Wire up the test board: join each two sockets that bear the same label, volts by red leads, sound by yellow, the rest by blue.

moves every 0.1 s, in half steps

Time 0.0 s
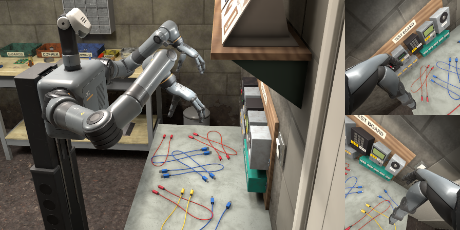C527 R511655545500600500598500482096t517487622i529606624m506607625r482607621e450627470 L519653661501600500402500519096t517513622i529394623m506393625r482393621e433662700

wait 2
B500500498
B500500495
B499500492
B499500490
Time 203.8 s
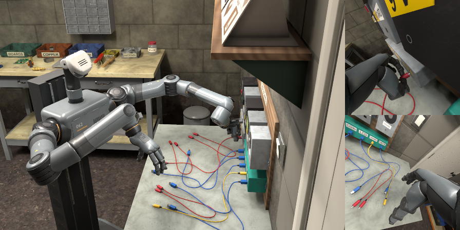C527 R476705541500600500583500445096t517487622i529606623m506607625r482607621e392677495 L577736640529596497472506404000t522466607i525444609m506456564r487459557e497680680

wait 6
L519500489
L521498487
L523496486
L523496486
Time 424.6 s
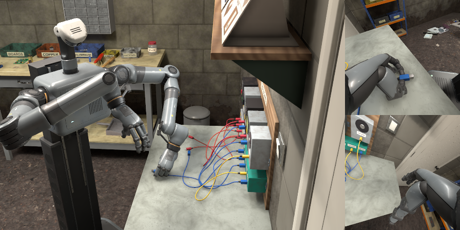C527 R464671527500600500574500433096t517487622i529606623m506607625r482607621e373642494 L479755593464591519518486597001t516466607i525443610m506455564r486457557e492669686

L504444500502502498500
L532428502513510489500t503486493i499514491m500500499r500500499
L566428507524520480500t503484493i499516490
L591436511532530470500t504482491i499518488
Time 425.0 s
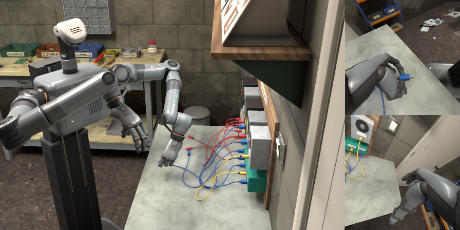C527 R464671527500600500574500433096t517487622i529606623m506607625r482607621e373642494 L489740595477592533525473593001t516466607i525443610m506455563r486457556e494661685

L605446514537540465500t504480490i498519487
L607450520537546461500t504480489i498520486m500500501
L604446526535550458500
L598440533529556456500i498520485
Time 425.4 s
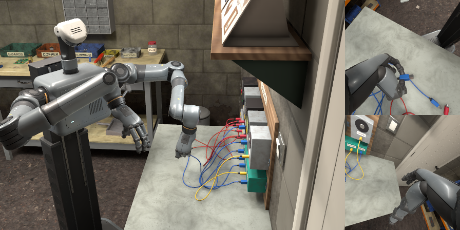C527 R464671527500600500574500433096t517487622i529606623m506607625r482607621e373642494 L513728600519581556541442570001t516466608i525443610m506455563r486457556e500659675

L590438537525560456500
L583438542521560455500
L579440546515564457500
L570446551511566461500
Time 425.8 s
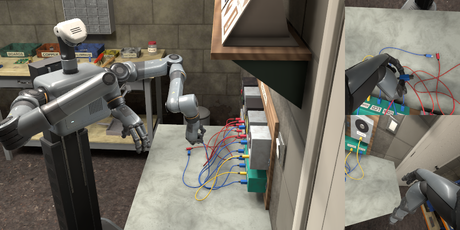C527 R464671527500600500574500433096t517487622i529606623m506607625r482607621e373642494 L533714609567560544544420541001t516466608i525443610m506455564r486457556e499651678

L564452555507566462500
L560456557501566464500
L556458556496568466500t504483491i499517488m500500499
L550460558492570469500t503488494i499514491
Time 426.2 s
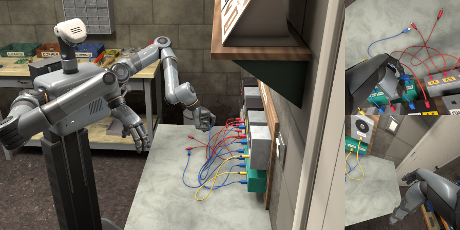C527 R464671527500600500574500433096t517487622i529606623m506607625r482607621e373642494 L547703619593538503536409520001t516466608i525443610m506455563r486457556e485633694

L548464560490572471500t504486493i499515490e391388538
L546478561488572475500t504483491i499517488e410420522
L546498561485572479500t504481490i498519487
L543516565483572483500t505479488i499521485
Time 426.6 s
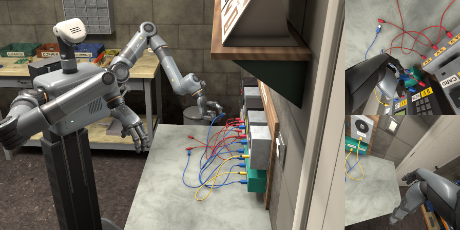C527 R464671527500600500574500433096t517487622i529606623m506607625r482607621e373642494 L556699630585519451528405511000t515466607i525443610m506455563r486457556e467616700

L539528567483574487500
L539530567481574489500t506480489m500500501
L542526561481572491500
L547516538486550495500
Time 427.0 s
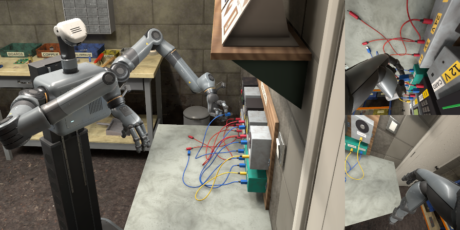C527 R464671527500600500574500433096t517487622i529606623m506607625r482607621e373642494 L564704643549505413525404509000t514466607i525443610m506455563r486457556e472624701

L555508512494524500500
L544500497
L524498496
L508496499t506481489i499519486
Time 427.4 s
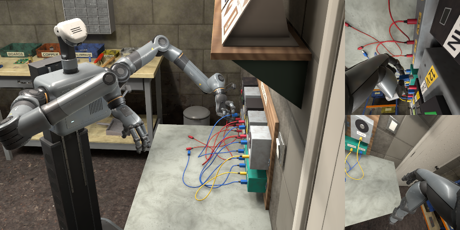C527 R464671527500600500574500433096t517487622i529606623m506607625r482607621e373642494 L572705642544503410526404509000t514466607i525443610m506455564r486457556e480632698

Lt505485493i499516490m500500499
Lt504489495i499512493
Lt504490496i499511494
hold
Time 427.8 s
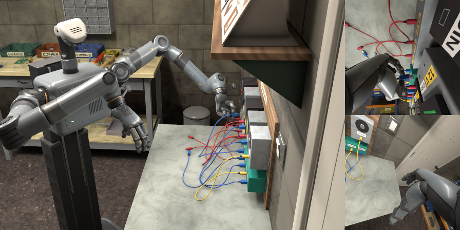C527 R464671527500600500574500433096t517487622i529606623m506607625r482607621e373642494 L572704642544503410526404509000t515466608i525443610m506455563r486457556e480632698

hold
hold
L506498500502502498500
L512498499504502496500
L514500499506500496500
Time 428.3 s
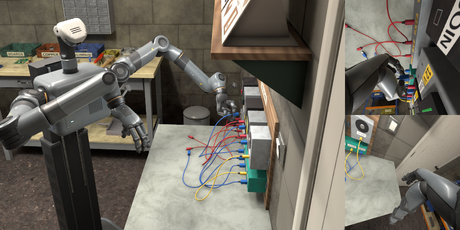C527 R464671527500600500574500433096t517487622i529606623m506607625r482607621e373642494 L573704642543504410525403508000t515466608i525443610m506455563r486457556e481632698

L512500499506500496500
L512498499
L510498499
L508500499
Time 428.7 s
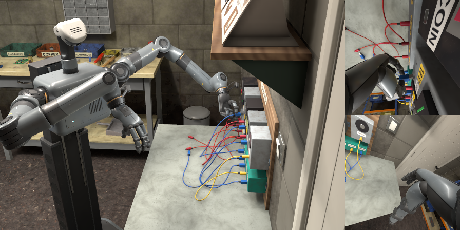C527 R464671527500600500574500433096t517487622i529606623m506607625r482607621e373642494 L576704642543506410523403505000t515466608i525443610m506455563r486457556e482634697

L506500498
L504500498
L504498498
hold
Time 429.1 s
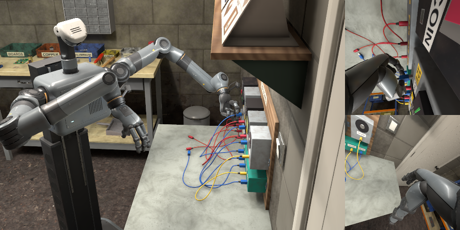C527 R464671527500600500574500433096t517487622i529606623m506607625r482607621e373642494 L577704642543506410523403505000t515466608i525443610m506455563r486457556e483634697

Lt504488494i499513492m500500501
Lt504486493i499515491
Lt505484492i499516489
Lt505483491i499517488
Lt505484492i499516489
Lt504487493i499514491
Lt504489495i499512493
L502500502t504490495i499511493
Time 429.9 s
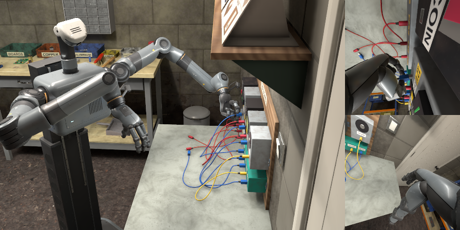C527 R464671527500600500574500433096t517487622i529606623m506607625r482607621e373642494 L577704642544506410523403505000t515466608i525443610m506455564r486457556e483634697

Lt503491496i499510494
L502500504
L502498506t503492497i499509495
L502498506
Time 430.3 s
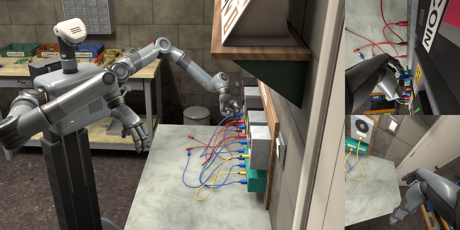C527 R464671527500600500574500433096t517487622i529606623m506607625r482607621e373642494 L577704642543506410523403505000t515466608i525443610m506455564r486457556e483634697

L502498506
Lt503493497
L504500504
L506500502
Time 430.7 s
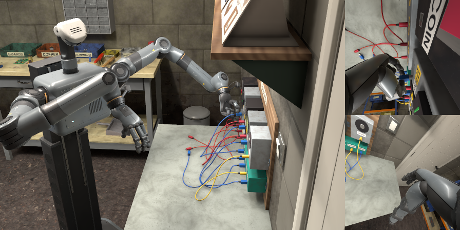C527 R464671527500600500574500433096t517487622i529606623m506607625r482607621e373642494 L577704643543506410524403505000t515466608i525443610m506455564r486457556e483634697

Li499508495
L506498500
hold
hold
L508500501502488498500t503491496i499510494r500500501
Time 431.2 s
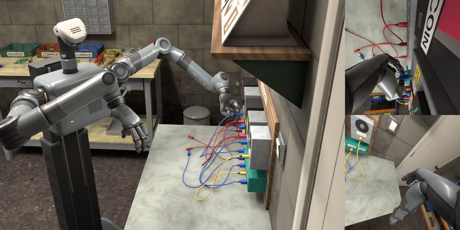C527 R464671527500600500574500433096t517487622i529606623m506607625r482607621e373642494 L577704643543506410524403505000t515466607i525443610m506455564r486457556e483635697

L512500501502476496500t505485493i499516490m500500501r500501502
L512498501500474494500t506480489i499520485
L514498501500478496500i498521485r500500501
L516500503502486498500t506480489m500500499r500499499
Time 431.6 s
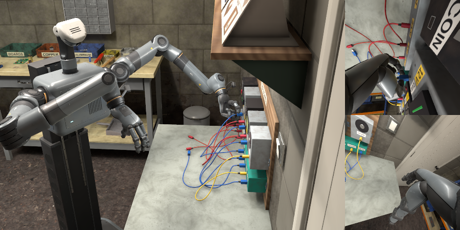C527 R463671527500600500574500433096t517487622i529606623m506607625r482607621e373642494 L579704642557505418520402508000t514465607i525443610m506455564r487458558e480632698

L520498503
L526498502
L528498502
hold
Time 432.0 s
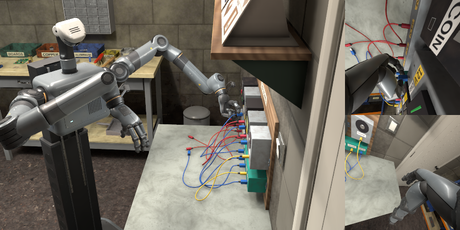C527 R463670527500600500574500433096t517487622i529606623m506607625r482607621e373642494 L580704643559506419520402508000t512465606i525443610m506455563r486457557e481632698

L522498502500498498500
hold
hold
L514498501i498521485
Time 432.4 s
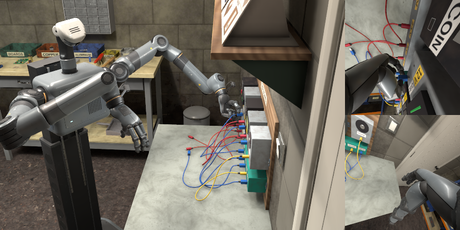C527 R463670527500600500574500433096t517487622i529606623m506607625r482607621e373642494 L580704643559505419520402508000t512465606i525443610m506455563r486457557e481632698

L506500500500500500500t507486494i499515490m500501503r500501502
L504500500t506497498i500504495m500500506r500503506
L500500500t504504501i501496499m500502508r500501506
L494500500502500496500t504505501i501495499m500501508r500502508
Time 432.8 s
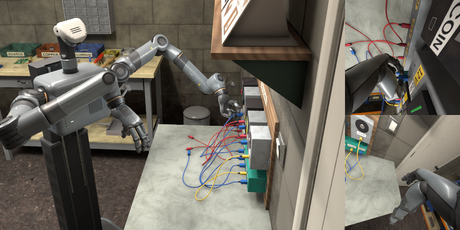C527 R464671527500600500574500433096t517487622i529606623m506607625r482607621e373642494 L579704642559505419520402508000t515466606i525441609m506456569r487459561e480631698

L488500499504500494500t504506502i501495500m500500506r500501507
L482500497504500494500t502503501m500499504r500500506
L480500497504500494500t500501500i500499500m500499503r500499504
L480500495505500492500i500501500m500499502r500500501
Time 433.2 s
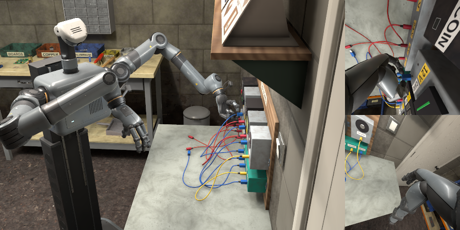C527 R464671527500600500574500433096t517487622i529606623m506607625r482607621e373642494 L576704643559505420516401505007t518470608i525436609m506457575r487460569e477629699

L482498495505500492500r500500498
Lm500499501
L496500500
hold
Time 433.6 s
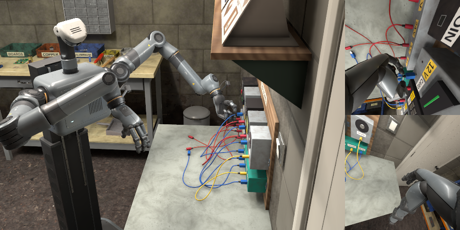C527 R464671527500600500574500433096t517487622i529606623m506607625r482607621e373642494 L574704642559505420512401503007t517471607i525437609m506456576r487460567e476627700

hold
L500500500t500498500i500503500m500500499
Lt500496500i499505500m500501499
Lt500496500
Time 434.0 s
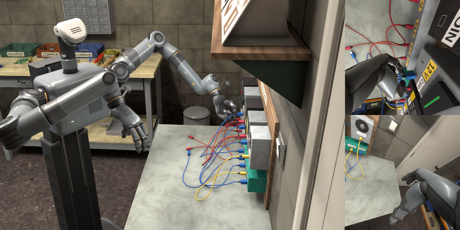C527 R464671527500600500574500433096t517487622i529606623m506607625r482607621e373642494 L574704642559505420512401503003t517468607i525441609m506456575r487460567e476627700

Lt500497500i499505500
Lt500497500i499505500
Lt500497500i499505500
Lt500497500i500499500
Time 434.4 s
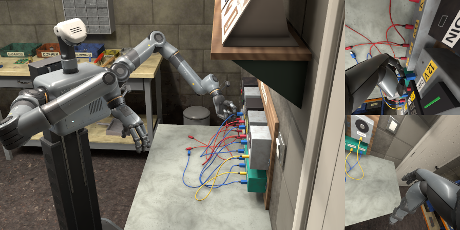C527 R464671527500600500574500433096t517487622i529606623m506607625r482607621e373642494 L574704642559505420512401503000t517465608i525446610m506456575r487460567e476627700

Lt500496500
Lt500496500
Lt500496500
Lt501498498i500504498
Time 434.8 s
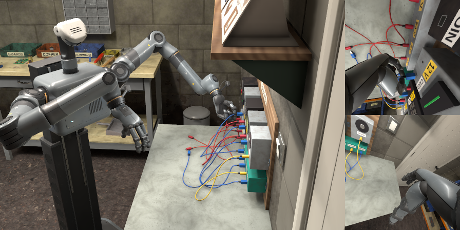C527 R464671527500600500574500433096t517487622i529606623m506607625r482607621e373642494 L574704642559505420512401503000t517461608i525443609m506456575r487460567e476627700

L502500500t501493496i499509495m500500497r500500497
L504500500t501492495i499511494
L508500499i499509495m500500497r500500497
L512500499t502490495i499510494m500500497r500500497
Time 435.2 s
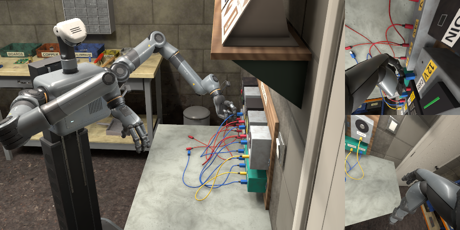C527 R464671527500600500574500433096t517487622i529606623m506607625r482607621e373642494 L574704642559505420513401503000t516460606i525445608m506456572r487460564e476628700

L516498499t503489494i499512493m500500497r500500497
L522498500t503487493i499514492m500500497r500500497
L526498500t504485492i499515491m500500497r500500497
L528496500t504484491i499517489m500500497
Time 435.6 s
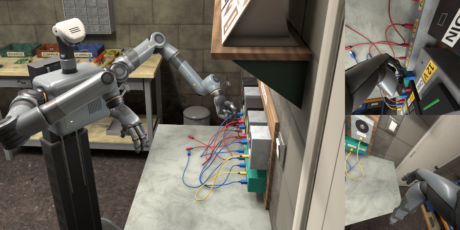C527 R463670527500600500574500433096t517487622i529606623m506607625r482607621e373642494 L575705642559505419513401503000t516459606i525445607m506456568r487459560e477629700

L528496502t505483491m500500497r500499497
L528496502m500500497
Lt505484491r500499498
L528494502m500499498r500499499
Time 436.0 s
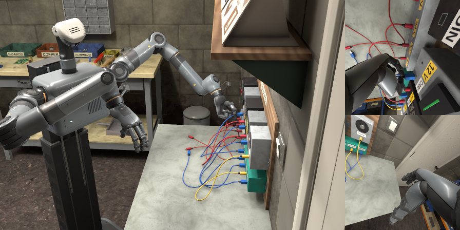C527 R463670527500600500574500433096t517487622i529606623m506607625r482607621e373642494 L575705642559506420514401503000t516459605i525445607m506456565r487458557e478629699

hold
hold
L530492502
L532492504
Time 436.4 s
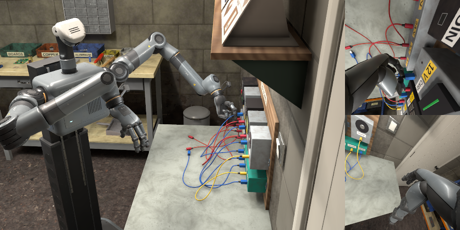C527 R463670527500600500574500433096t517487622i529606623m506607625r482607621e373642494 L575704642559506420514401503000t516459605i525445607m506455564r486458557e478629699

L532490504
L528492502r500499499
L528490502
hold
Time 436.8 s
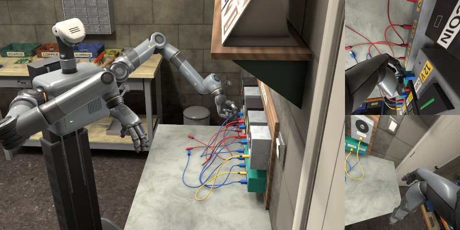C527 R463670527500600500574500433096t517487622i529606623m506607625r482607621e373642494 L576704642559506419514401503000t516458605i525445607m506455564r486457556e478629699

hold
L522494502
L514496501500500498500t504489494i499513492m500500501r500501502
L508498499t502501499i500502498m500501505r500502506
L504498498t502512502i501491501m500501509r500501507
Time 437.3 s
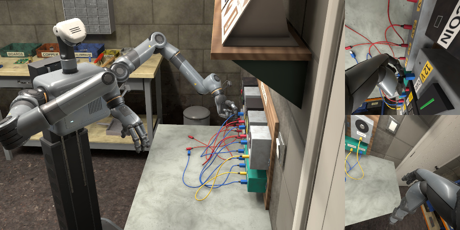C527 R464671527500600500574500433096t517487622i529606623m506607625r482607621e373642494 L576704642559506419514401503000t516459605i525445607m506456565r487458558e477628700

L502498498t501515503i501488502m500499508r500502507
L500500498t500515503i501487502m500499508r500501505
Lt500507501m500499506
Lt500501500i500498500m500500505
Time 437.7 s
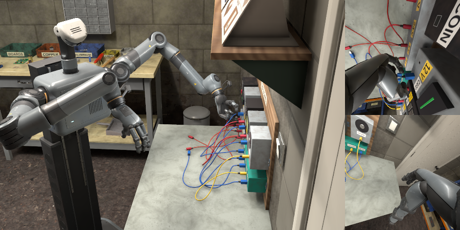C527 R464671527500600500574500433096t517487622i529606623m506607625r482607621e373642494 L576704642559505419513401503015t517475608i526432609m506456575r487460566e477628700

Li500501500r500500501
Li500502500
L496500502t500497500i500502500m500500499
L479498516t500499499m500500498
L457494535500498502500t501494498i500505498m500501497r500500498
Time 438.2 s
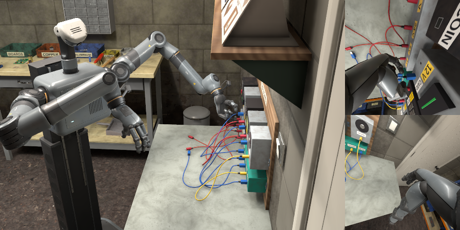C527 R464671527500600500574500433096t517487622i529606623m506607625r482607621e373642494 L574704644559505419513401503011t517472608i526434609m506456576r487460567e476627700

L435482543502488502500t500501500i500501500m500500499r500501500
L421468542506474502500t500497499i500504498m500500498r500500499
L435460513510456507500t499501501i500500501m500499500r500500501
L457460483511440511500t500499500i500502500r500499500
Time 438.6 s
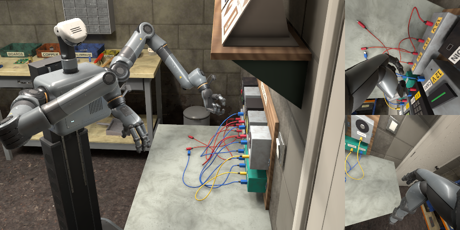C527 R464671528500600500574500433096t517487622i529606623m506607625r482607621e373642494 L560699652573510433516401502007t518470607i525437608m506456574r487460566e460615704

L474470468511432515500t500501501i500498502m500500501r500500501
L482482467511430517500i500499501
L488494469511430519500
L492500471509430521500t500501500
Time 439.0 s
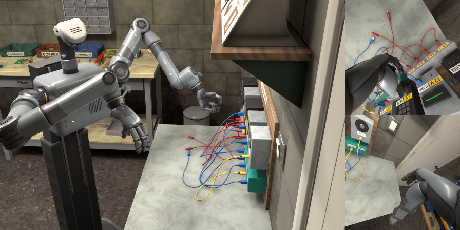C527 R464671527500600500574500433096t517487622i529606623m506607625r482607621e373642494 L556694647595524479526403505008t517471608i525436609m506456575r487460567e459611702

L492504471504432522500
L492506473502432524500
L492506475498432526500
L490508475494432528500
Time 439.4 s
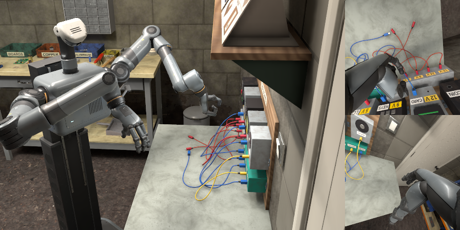C527 R464671527500600500574500433096t517487622i529606623m506607625r482607621e373642494 L554696643587541527537409520009t517472608i525436609m506456575r487460567e475622698

L485508479492432529500
L483508483490436529500
L483508489488448523500
L484506495491462515500
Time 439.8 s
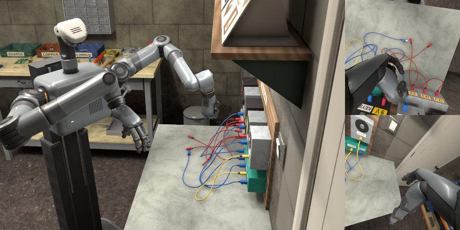C527 R464671527500600500574500433096t517487622i529606623m506607625r482607621e373642494 L549699640557560557540420545009t517472608i525436609m506456575r487460567e486632693

L492502497495478508500
hold
L500500500
hold
hold
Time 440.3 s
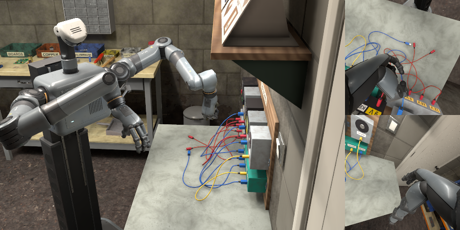C527 R464671527500600500574500433096t517487622i529606623m506607625r482607621e373642494 L548699640549563561538422550009t517472608i525436609m506456575r487460567e487633692

hold
Le500506502
Le500512504
Le500518506
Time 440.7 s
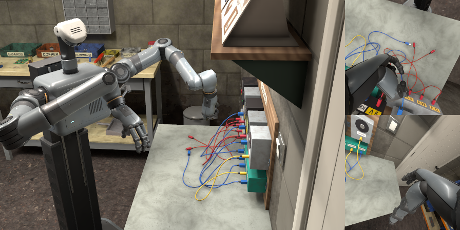C527 R464671527500600500574500433096t517487622i529606623m506607625r482607621e373642494 L548699640549563560538422550009t517472608i525436609m506456575r487460567e487635692

Le502520504
L500500502e499522508
Le502526506
L500500500498500500500e502530506
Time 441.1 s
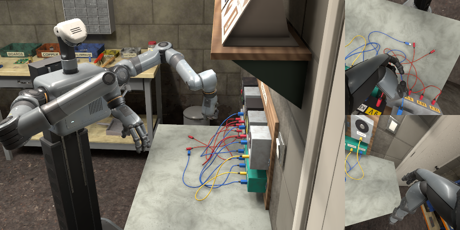C527 R464671527500600500574500433096t517487622i529606623m506607625r482607621e373642494 L548699640549563560538422550009t517472608i525436609m506456575r487460567e487639693

L500500500e501542508
Le504558506
Le504568504
L500500502e504556500
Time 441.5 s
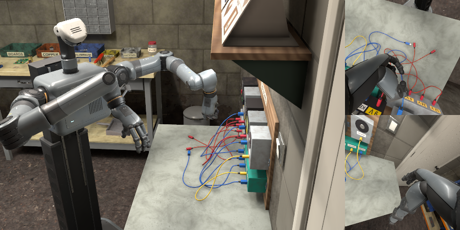C527 R464671527500600500574500433096t517487622i529606623m506607625r482607621e373642494 L548699640549564559538423551009t517472608i525436609m506456575r487460567e488651695

Le502530498
hold
hold
hold
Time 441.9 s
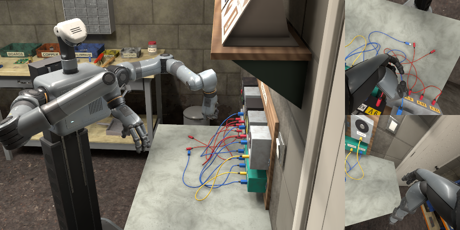C527 R464671527500600500574500433096t517487622i529606623m506607625r482607621e373642494 L548699640549563560538423550009t517472608i525436609m506456575r487460567e488655695

L492502497496484506500
L482506497487466513500
L472514498478452520500
L462522501470442522500
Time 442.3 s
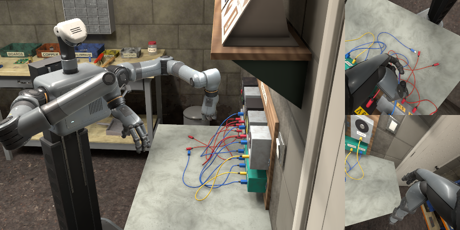C527 R464671527500600500574500433096t517487622i529606623m506607625r482607621e373642494 L544701640529573562532431565009t517472608i525436609m506456575r487460567e488657695

L460534505464438521500
L459546509461436519500
L457562513457438517500
L453576517453442513500
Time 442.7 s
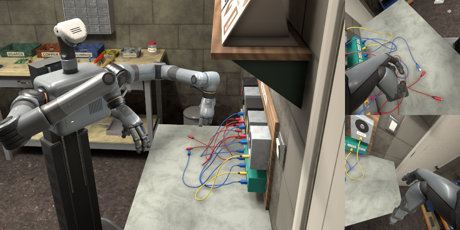C527 R464671527500600500574500433096t517487622i529606623m506607625r482607621e373642494 L532714641488592538499462593009t517472608i525436609m506456575r487460567e478668703

L446590522451446506500
L442602526452448501500
L442610524456454499500
L452608521462462497500
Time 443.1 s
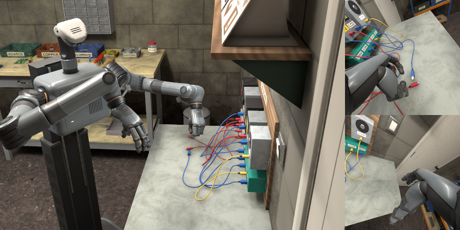C527 R464671527500600500574500433096t517487622i529606623m506607625r482607621e373642494 L521734644479598501468492594009t517472608i525436609m506456575r487460567e449688712

L487592511476478496500
L520566501490492497500
L522536496
hold
